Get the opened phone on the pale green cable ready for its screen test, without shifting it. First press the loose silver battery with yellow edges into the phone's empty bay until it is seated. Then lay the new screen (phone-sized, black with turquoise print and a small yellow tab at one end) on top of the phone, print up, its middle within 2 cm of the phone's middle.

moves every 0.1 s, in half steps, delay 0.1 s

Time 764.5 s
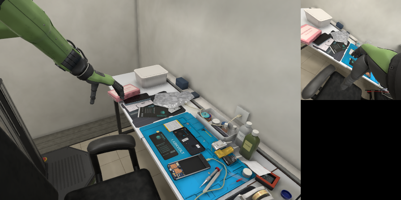C533 R452601409500600500590500544096t515488623i521606624m504606625r487607622e424498348

hold
Rm500498500
Ri498500500m500481499r500489501
Ri496500500m500456485r500458494
Ri495500500m502444462r502436467
Rm502458456r503448447
Ri498500500m502481468r502477457
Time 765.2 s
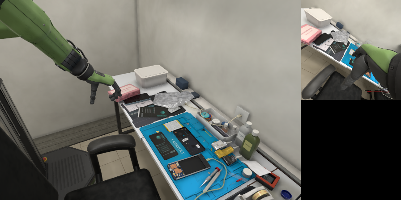C533 R452601409500600500590500544076t515488623i517605624m505553600r488551604e424498348

Rr501496478
Rm500499494r500499493
Rt500501500i500499500m500500495r500500495
R509494504501498498500t500509501i499491501r500501496
R524486510502498496500t500513501i500488501
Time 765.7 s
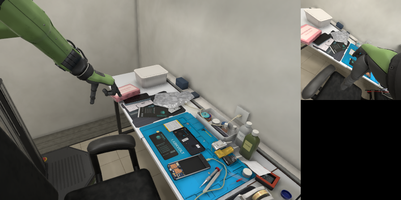C533 R452601409500600500590500544070t515489623i516604624m506543575r490540567e424498348

R541476515504496495500t500514500i500485496
R554468521505494493500t500512494i500486490
R564458523505494493500t500512487i500493493
R574450525505494493500t500504493i500496492
R579442525506492492500t500503494i500498495
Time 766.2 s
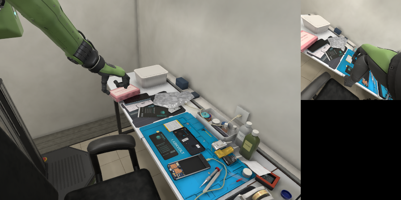C533 R466593414505600504588494548038t515510616i515584617m506543574r490540566e428491354

R577438522505492493500t500505497i500494497
R576436521505494493500t500502496i500499498
R575432519502494494500
R570430519502494494500
R569428516501496494500
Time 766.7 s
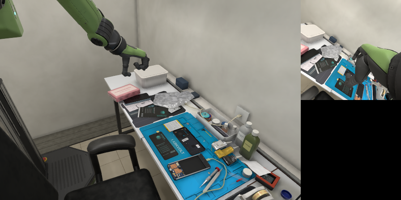C533 R486576420510599508584488553034t516513611i515580612m506543574r490540566e431477364

R569426516500496496500
R567424516499496497500
R565424515497498497500
R564422514498500495500
R561422515496500494500
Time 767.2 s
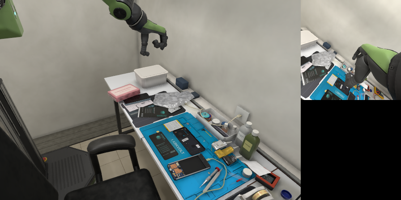C533 R504556424513599507581486556035t515512611i515581612m506543574r490540566e432466376

R557426514495500496500
R549434512495500496500
R541444511
R532456507497500497500
R524468506
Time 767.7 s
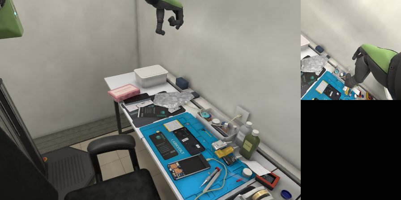C533 R518539427516599504581485557035t515512611i515581612m506543574r490540566e433459387

R514480504
hold
hold
Rm500498501
Rm500497507
R500500500500500500500m499503513
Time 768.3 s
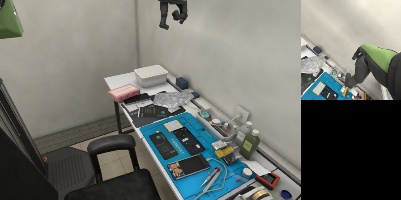C533 R520535428517599503581485557034t515512611i515581612m506542575r490540566e433458390

Rm499507515
Rm499509515
Rm500512515
Rm500514514
Ri498497500m500515513
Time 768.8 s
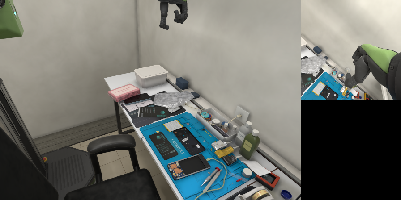C533 R520536428517599503581485557040t515512611i517585612m505549596r490540566e433458390

Rm500517512
Rm500519510
Rm500521508
Rm500519507
Rm500514505
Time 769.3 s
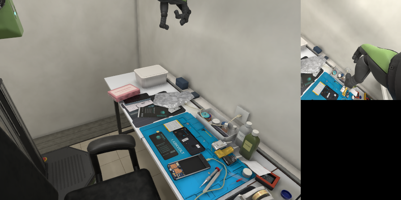C533 R520536428517599503581485557053t515512611i516582612m504578614r490540566e433458390

Rm501510505
R500502500m501508504
R500508500m501507504e500510500
R500516500m501507504e500518500
R502524501m500508503e500526500
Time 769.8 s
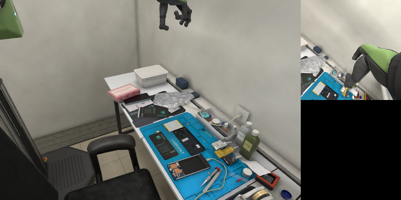C533 R520537428517599503581485557061t515512611i516581612m504594622r490540566e433458390

R502528501m500508503e500530500
R499536502e500536500
R499542502m501503501e500540500
R500548500e502546501
R500554500e502548501
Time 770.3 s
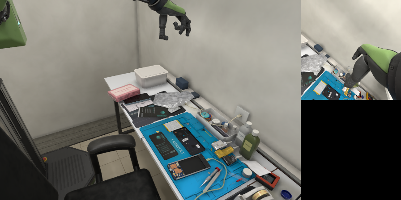C533 R520546428517599503581485557066t515512611i516581612m503604625r490540566e433467390

R502556501e502548501
R500552500e502548501
R500546500e500546500
R500546500e500546500
R500546500e500546500
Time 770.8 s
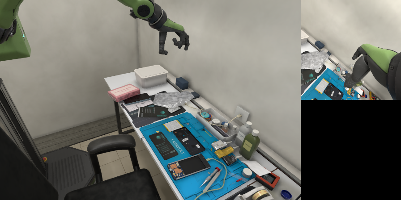C533 R520560428517599502581485556066t515512611i516581612m503604625r490540566e433480390

R502548501e502546501
R501548503e500546500
R499548502e500546500
R500548500e500546500
R500546500e500546500
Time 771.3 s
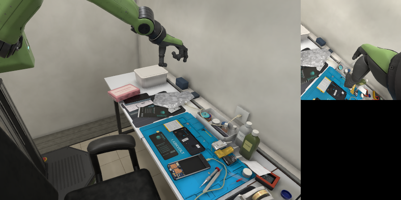C533 R520573428517599502581485556066t515512611i516581612m503604625r490540566e433493390

R500548500e500546500
R500544500e500544500
R502546501e500546500
R502546501e500546500
R499550502e500546500
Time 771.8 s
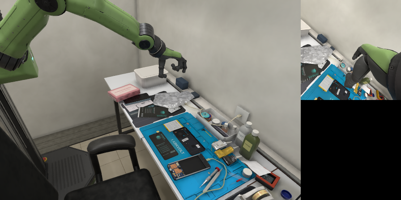C533 R520585428517599502581485556066t515512611i516581612m503604625r490540566e433505390

R499548502e500546500
R500544500e500546500
R502544501e500546500
R500546500e500546500
R500548500e500546500
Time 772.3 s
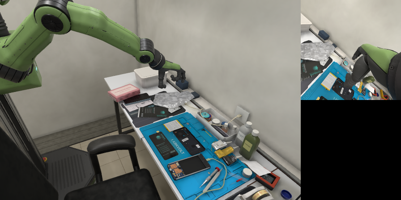C533 R520597428517599502581485556066t515512611i516581612m503604625r490540566e433518390

R500550500e500546500
R500548500e500546500
R500548500e500546500
R502544501e500544500
R502548501e502546501
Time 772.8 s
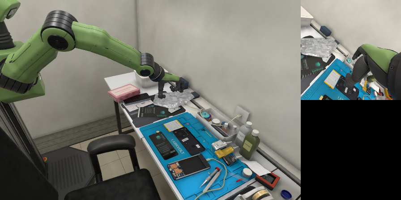C533 R520610427517599502581485556066t515512611i516581612m503604625r490540566e433530390

R499548502e500546500
R499548502e500546500
R500544500e500544500
R500546500e500546500
R500546500e500546500
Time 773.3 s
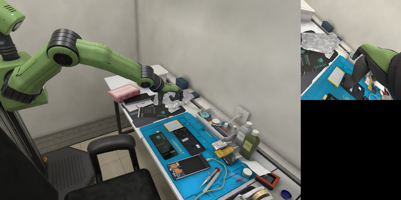C533 R520622428517599502581485556066t515512611i516581612m503604625r490540566e433543390

R500544500e500544500
R502538501e498542499
R502530501e498536499
R500522500e498526499
R498516499e499516497
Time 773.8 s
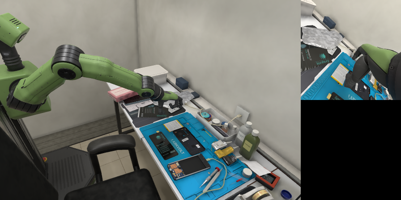C533 R520632428517599503581485557066t515512611i516581612m503604625r490540566e433554390

R498512499e501510498
R499506502
hold
hold
hold
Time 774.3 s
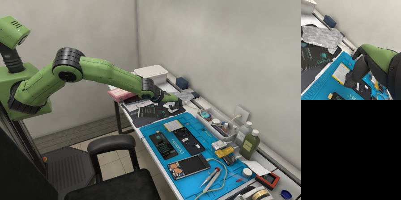C533 R520634428517599503581485557066t515512611i516581612m503604625r490540566e433557390

R500504500
R500514500e499512497
R500530500e499530497
R500544500e501544498
R500552500e502548501
R500556500e502548501
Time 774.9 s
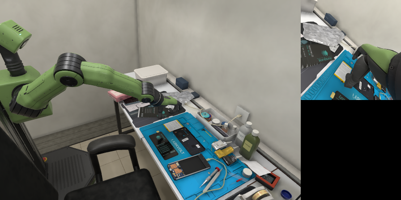C533 R520640428517599503581485557066t515512611i516581612m503604625r490540566e433562390

R500552500e502548501
R502540501e498544499
R500522500e496530498
hold
hold
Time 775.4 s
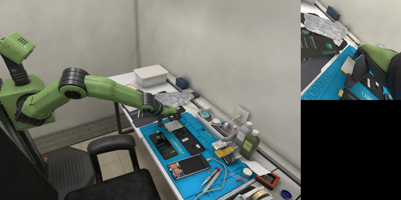C533 R520651428516599503581485557066t515512611i516581612m503604625r490540566e433574390

hold
hold
R500502500
R503506499498502499500
R507512499497502497500
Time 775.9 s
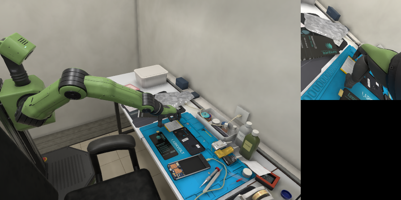C533 R520651428517599503581485557066t515512611i516581612m503604625r490540566e433574390

R509516499
R504516500496502498500
R503516499
R500514500
R499512502498500499500
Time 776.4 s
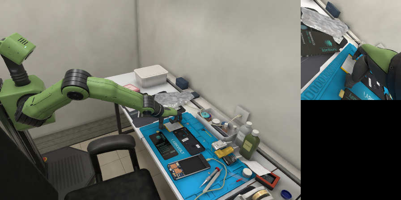C533 R522655427518598500582485556066t515512611i516581612m503604625r490540566e434575391

R499510502
Rm502500500
Rm503499500
Rm504499500
Rm504499500
Rm504499501
R497510501m504499501
R497512501m503499501
Rm502499501
hold
